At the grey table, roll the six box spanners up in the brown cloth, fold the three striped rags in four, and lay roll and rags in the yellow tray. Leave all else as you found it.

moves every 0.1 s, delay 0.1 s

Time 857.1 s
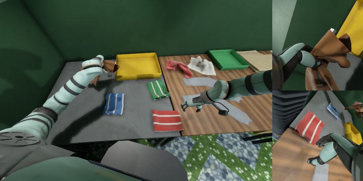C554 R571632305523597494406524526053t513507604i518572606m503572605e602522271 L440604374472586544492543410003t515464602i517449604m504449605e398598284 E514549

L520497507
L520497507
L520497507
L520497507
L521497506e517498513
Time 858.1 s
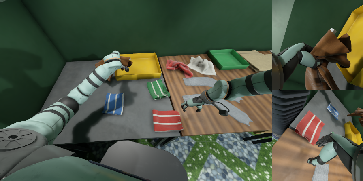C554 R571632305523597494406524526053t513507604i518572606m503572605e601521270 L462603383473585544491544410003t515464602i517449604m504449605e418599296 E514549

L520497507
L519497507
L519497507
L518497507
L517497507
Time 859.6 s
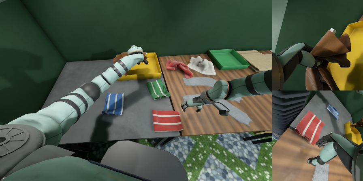C554 R571632305523597494406524526053t513507604i518572606m503572605e601521270 L488604398473585544491544410003t515464602i517449604m504449605e443589308 E514549

L504497502
hold
L500497498
hold
hold
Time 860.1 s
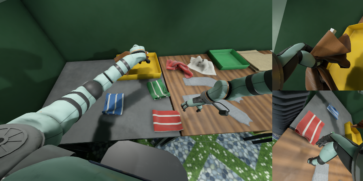C554 R571632305523597494406524526053t513507604i518572606m503572605e601521270 L491604399473585544491544410003t515464602i517449604m504449605e445588309 E514549

hold
hold
hold
L498497498
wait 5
L498497499500499500500 B500500499
L496497498 B500500498
L495497498 B500500497
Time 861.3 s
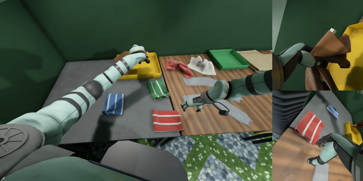C554 R571632305523597494406524526053t513507604i518572606m503572605e601521270 L490605400473586544492544410003t515464602i517449604m504449605e445588309 E514549

L493497498500499500500 B500500495
L491497498 B500500493
L489497498500498500500 B501500492
L488497498500498500500 B501499491
L486498498500498500500 B500499490
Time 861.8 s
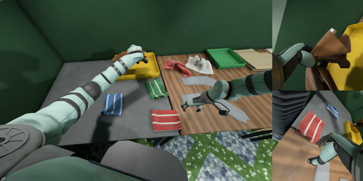C554 R571632305523597494406524526053t513507604i518572606m503572605e602521270 L486604399472586544493544410003t515464602i517449604m504449605e443589308 E514549

L485498497500497501500 B500500489
L483496496 B501500487
L480497496500497500500e488500499 B501499486
L480498497500496500500 B500499485
L479497497500497500500 B500499484
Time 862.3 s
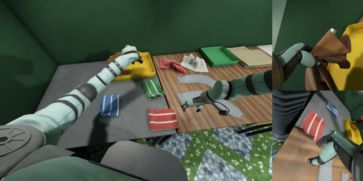C554 R578633311523597493407524526053t513507604i518572606m503572605e608522276 L483606405470586542498543410003t515464602i517449604m504449605e443592314 E514549

L478497495500497500500 B501499483
L476497494500496500500 B501499482
L475498495500496500500 B500500481
L474497495500496501500 B500500480
L472497493500495501500 B501499480
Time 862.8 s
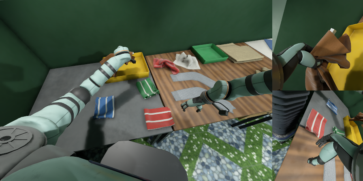C555 R575633308523597493407524527053t513507604i518572606m503572605e605522272 L467606401468586540504543410003t515464602i517449604m504449605e432595309 E514549

L472497492500495500500e484502495 B501499479
L473497492500495500500e482501495 B501499478
L472497492500495501500e484502493 B501499478
L471497491500495501500 B501499477
L470497490500495500500 B501499477
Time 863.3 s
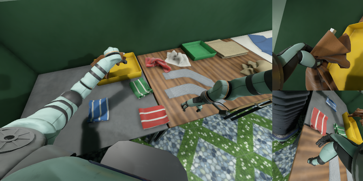C555 R573634308523597494406524526053t513507604i518572606m503572605e604523273 L451606396464586537512543411003t515464602i517449604m504449605e422597303 E514549

L470497489500495500500 B501499477
L470497488500495500500 B500499476
L471498488500495501500 B500499476
L470497488500495501500e483500490 B501499476
L471497487500495500500e482499490 B501499476
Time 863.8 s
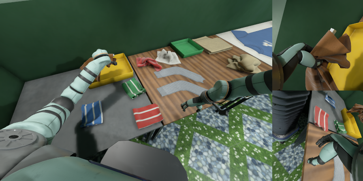C554 R577631309523597494406524526053t513507604i518572606m503572605e607521274 L437604392461586533520543412003t515464602i517449604m504449605e417597298 E514549

L471498487500495500500 B501499476
L471497486500495501500 B501499476
L473497486500495501500 B501499476
L473497485500495500500 B501499477
L474496485500495500500 B501499477
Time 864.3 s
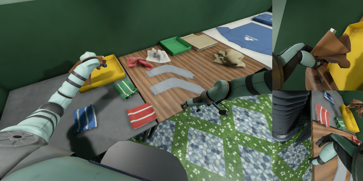C555 R570633307523597493406524526053t513507604i518572606m503572605e601522273 L414606384458586530528543414003t515464602i517449604m504449605e401599290 E514549

L475497485500495500500 B500499478
L475497485500495501500e486498487 B500499478
L476497484500496501500 B501499479
L477497484500496500500 B501499479
L479498486499496500500 B501499480
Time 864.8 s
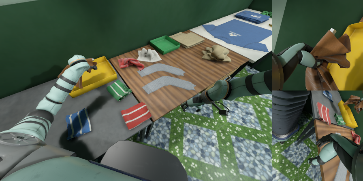C555 R571636307523597494406524526053t513507604i518572606m503572605e602526273 L401609376455585526535544417003t515464602i517449604m504449605e394603282 E514549

L480497486500496501500 B501499481
L481497486500496501500 B500500482
L482497486500496500500 B500500483
L483497485500496500500 B501499484
L485497487500497501500e492497490 B501499485
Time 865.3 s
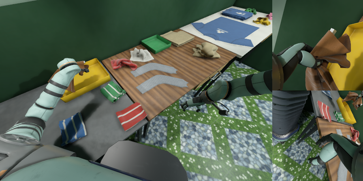C554 R577635312523597493406524526053t513507604i518572606m503572605e607524277 L395608373454586523541543420003t515464602i517449604m504449605e394601279 E514549

L487497489500497501500e492496491 B500500486
L488497489500497500500 B500500487
L489497489500497500500 B501499489
L490497490 B501499490
L492497491500498500500 B500500491
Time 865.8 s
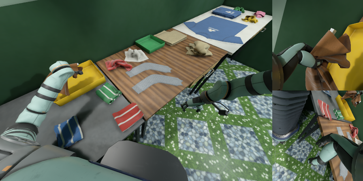C555 R576631306523597493407524526053t513507604i518572606m503572605e606521271 L385604362452586520545544422003t515464602i517449604m504449605e389597268 E514549

L493496493 B500500492
L494497493500499501500 B500500494
L496497494500499501500 B500500495
L498497496500499500500 B500500496
L499497497
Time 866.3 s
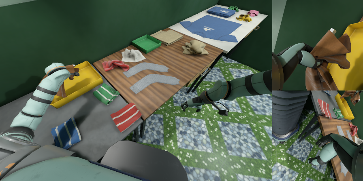C555 R575631307523597494406524526053t513507604i518572606m503572605e606521272 L380604359452585519547544424003t515464602i517449604m504449605e388597264 E514549

hold
hold
hold
hold
hold
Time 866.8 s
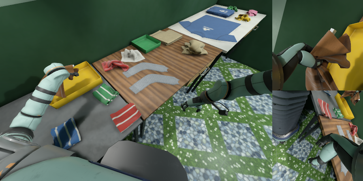C555 R575631307523597494406524526053t513507604i518572606m503572605e606521273 L380604358452586519548544424003t515464602i517449604m504449605e387597264 E514549

hold
hold
L501498500
L500500502
L499503505
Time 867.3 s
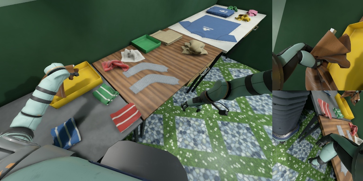C555 R575631307523597494406524526053t513507604i518572606m503572605e606521273 L380605358452586519548544424003t515464602i517449604m504449605e387597264 E514549

L498505508
L499506511501500499500
L499507511
L498508511
L498508511
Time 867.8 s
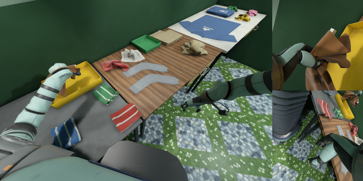C555 R575631307523597494406524526053t513507604i518572606m503572605e606521273 L378610364453586519549544424003t515464602i517449604m504449605e389597267 E514549

L498507511501501500500
L498507511
L497507510
L497507509
L497507508
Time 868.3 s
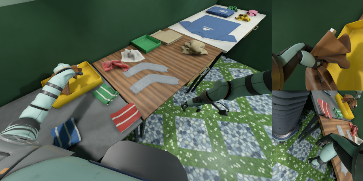C555 R575631307523597494406524526053t513507604i518572606m503572605e606521272 L376616371453586520548544424003t515464602i517449604m504449605e390596272 E514549

L497507507
L496507507
L496507507
L496507506
L496507506
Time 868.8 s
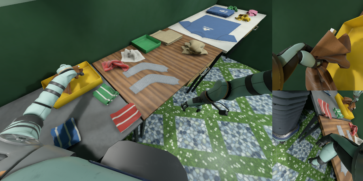C555 R575631307523597494406524526053t513507604i518572606m503572605e606521272 L373622377453586520548544424003t515464602i517449604m504449605e392595276 E514549

L496507506e502496509
L497507507
L496506506
L496506506
L497505505
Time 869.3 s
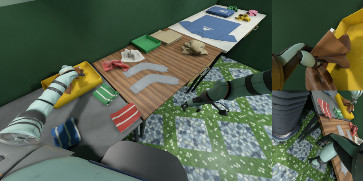C555 R575631307523597494406524526053t513507604i518572606m503572605e606521272 L371628381453586520548544424003t515464602i517449604m504449605e394594280 E514549

L497505504501500499500
L497504504
L498504503
L498503502
L498503502501500499500
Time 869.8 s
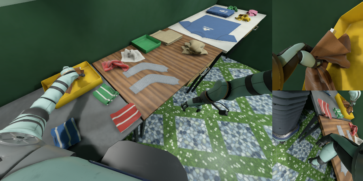C555 R575631307523597494406524526053t513507604i518572606m503572605e606521272 L368633384454586520549544425003t515464602i517449604m504449605e396594283 E514549

L498503502
L497503502
L498503502501500500500
L499502502
L499500501
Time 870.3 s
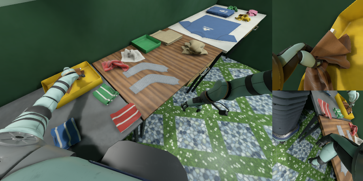C555 R575631307523597494406524526053t513507604i518572606m503572605e606521272 L367636386455587522549544425003t515464602i517449604m504449605e397594285 E514549

L499499500m500506498
hold
hold
L501496498500500499500
hold
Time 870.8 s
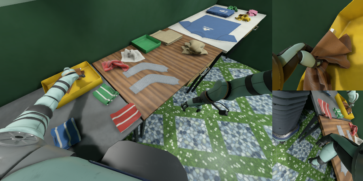C555 R575631307523597494406524526053t513507604i518572606m503572605e606521272 L366637386455587522549544425002t515464602i517449604m503449605e398594286 E514549

hold
hold
hold
L502496499
hold
L502496499
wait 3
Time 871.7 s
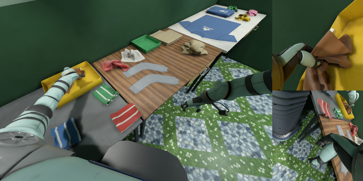C555 R575631307523597494406524526053t513507604i518572606m503572605e606521272 L367637386456587522550544425002t515464602i517449604m503449605e398594286 E514549

L501497498501500500500
L501498498
L501499499501500499500
L500500499501500498500
L500500499502500497500
L500501499502500496500
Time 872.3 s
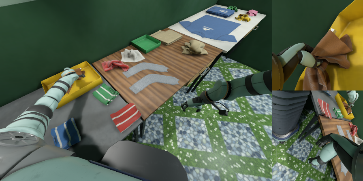C555 R575631307523597494406524526053t513507604i518572606m503572605e606521272 L367638387458588523551544426002t515464602i517449604m503449605e398594286 E514549

L500501498501500496500
L501501498501500496500
L501501498502499496500
L501501498502499496500
L500500498501500496500
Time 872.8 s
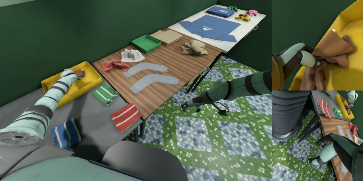C555 R575631307523597494406524526053t513507604i518572606m503572605e606521272 L367640387465590525555542428002t514464602i518449604m503449605e398594285 E514549

L500501498500500496500
L500502498500500497500
L500502498500500498500
hold
L500502499500500499500
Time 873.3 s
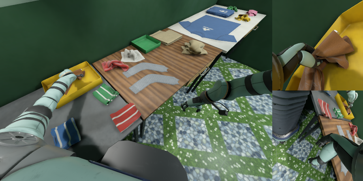C555 R575632307523597494406524526053t513507604i518572606m503572605e605521273 L367640387469592526557540428002t514464602i518449604m503449605e397594285 E514549

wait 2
Lt500490496i500506499m500504499
Lt499504500i500497501m500496500
Lt499520503i500488502m500487501
Lt499525502i500485501m500485500
Lt499524501i500486500m500486500
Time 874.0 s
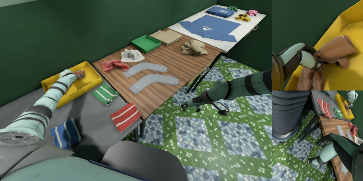C555 R575631307523597494406524526053t513507604i518572606m503572605e605521273 L367641387470592526557539428020t513474604i518441605m503441605e397594285 E514549

Lt500517499i500493500m500493500
Lt500510499i500498500m500498500
hold
L500498499i500501500
Lt499499500
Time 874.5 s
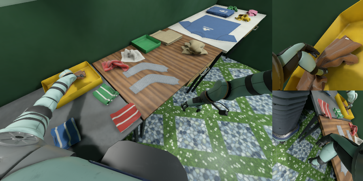C555 R575631307523597494406524526053t513507604i518572606m503572605e605521273 L367641387470592526557539428051t513496604i518432605m503432605e398594285 E514549

Lt499497500
Lt499495500
Lt500494500
Lt500494501
Lt500494501
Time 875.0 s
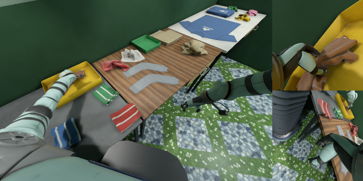C555 R575631307523597494406524526053t513507604i518572606m503572605e605521273 L367642387470592526557539428048t513493604i518432605m503432605e398594285 E514549

Lt500497501i500501500
Lt500494500i500504500m500502500
Lt500490499i500506500m500503500
Li500506500m500504500
Li500504499
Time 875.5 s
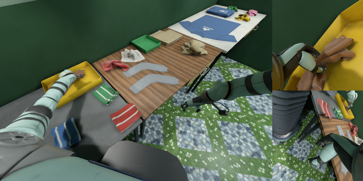C555 R575631307523597494406524526053t513507604i518572606m503572605e605521273 L367642387470592526557539428038t513486604i518436605m503434605e398594285 E514549

Li500503500m500504500
Lt500498500
Lt500499500
hold
Lm500501500
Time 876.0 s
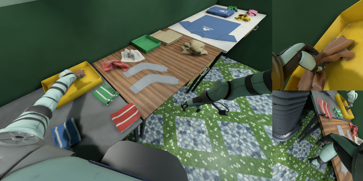C555 R575631307523597494406524526053t513507604i518572606m503572605e605521273 L367641387470592526557539428032t513483604i518439605m503438605e398594285 E514549

L500500499
hold
Lt499500500
hold
hold
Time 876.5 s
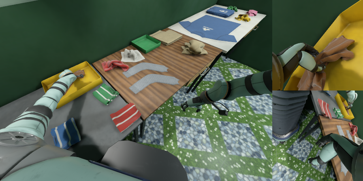C555 R575631307523597494406524526053t513507604i518572606m503572605e605521273 L366641387470592526557539428032t513483604i518439606m503438605e398594286 E514549

hold
hold
L501498499
L500497499500500499500
L500496499501500498500
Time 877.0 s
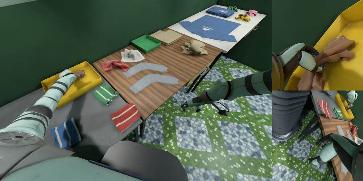C555 R575631307523597494406524526053t513507604i518572606m503572605e605521273 L367641387470592526557539428032t512484604i518439606m503438605e398594285 E514549

L500494499501500498500t500499500
L499492499501500498500
L499491499501500498500t500501500i500497500m500498500
L499490499501500498500t500506500i500493500m500493500
L500491500501500498500t500507500i500493500m500494500
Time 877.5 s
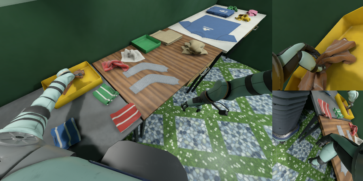C555 R575631307523597494406524526053t513507604i518572606m503572605e605521273 L366639387474592528559538428033t512484604i518438605m503438605e396593284 E514549

L499491501501500498500
L498490502t500501500
L498490502
L497490502
L496488499
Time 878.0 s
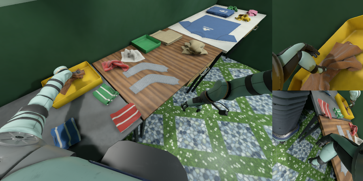C555 R575631307523597494406524526053t513507604i518572606m503572605e605521273 L365635388476593528560537429044t512489604i518433605m503433605e395591285 E514549

L497486496
L497485492e490494493
L496484488
L496483485
L496483483
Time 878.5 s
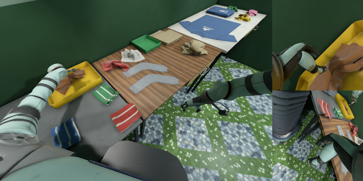C555 R575631307523597494406524526053t513507604i518572606m503572605e605521272 L363627385476593529559538429044t512489604i518433605m503433605e390589282 E514549

L496485480500501499500
L495487477499503499500
L496490473498504499500
L496491469497504498500
L496492468497504498500
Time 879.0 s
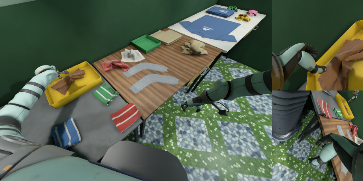C555 R575631307523597494406524526053t513507604i518572606m503572605e606521273 L360621372479594528557535426044t512489604i518433605m503433605e382586269 E514549

L496492468497505498500e483482471
L495492468497505498500e484480472
L495492468497504498500e486480472
L496493471497504498500e489483475
L497494475498504498500e492485478
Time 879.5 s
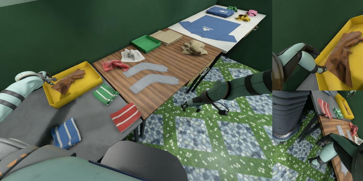C555 R575631307523597494406524526053t513507604i518572606m503572605e606521273 L358618355484596524551529419044t512489604i518433605m503433605e372576253 E514549

L498495481499503499500e495489484
L499496488499502499500e497492491
L499497494e499497497
hold
L501498499
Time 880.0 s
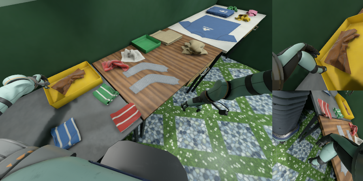C555 R575631307523597494406524526053t513507604i518572606m503572605e606521273 L357617348487597523548526416044t512489604i518433605m503433605e370571245 E514549

hold
Lt500497500i500503500m500503500
L501500500499498500500t500494500i500505500m500505500
L503504501499495499500i500505500
L504509503498492498500t500495500i500505500m500505500
L506513505497489497500t500498500i500502500m500501500
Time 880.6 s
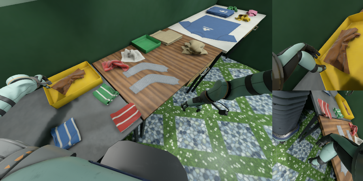C555 R575631307523597494406524526053t513507604i518572606m503572605e606521273 L358619349487597521553524419034t513484605i518437605m503437605e370572246 E514549

L507516506496486496500t501487497i500509498m500504499
L508517506495485495500t500499500i500502500m500501500
L508517507495485495500t501490498i500507499m500504499
L508518507496484496500t500504501i500497501m500500501
L508517507496485496500
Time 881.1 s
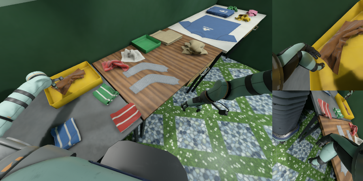C555 R575631307523597494406524526053t513507604i518572606m503572605e606521273 L361629353492599509575512435021t513476603i518444605m503441605e376582257 E514549

L507517506496486496500
L506516505497489497500
L506513503498492498500
L504511501499495499500
L502510500
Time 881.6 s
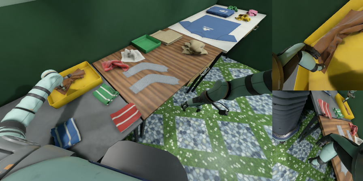C555 R575631307523597494406524526053t513507604i518572606m503572605e605521273 L365639355497600502588504452027t513480604i518440606m503440606e383590267 E514549

L501509500
L501508499500500500500
L501508499
L501507500
L501504500
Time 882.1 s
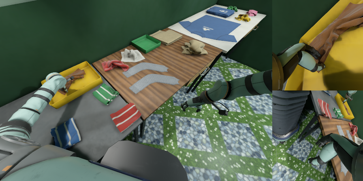C555 R575631307523597494406524526053t513507604i518572606m503572605e606521273 L365645356497600502588504453027t513480604i518440606m503440606e386592269 E514549

L501502499
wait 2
L500502499t500502501
hold
Lt500501501i500502500m500502500
Lt500496501i500506500m500506500
Lt500496500
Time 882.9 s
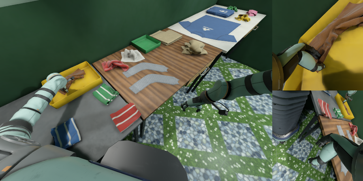C555 R575631307523597494406524526053t513507604i518572606m503572605e605521273 L365645356497600502588503453027t512480604i518441606m503441606e386593270 E514549

Lt500495500i500506500m500506500
Lt500494500i500506500m500506500
Li500506500m500506500
Lt501493499i500506499m500506499
Lt501491499i500506499m500506499
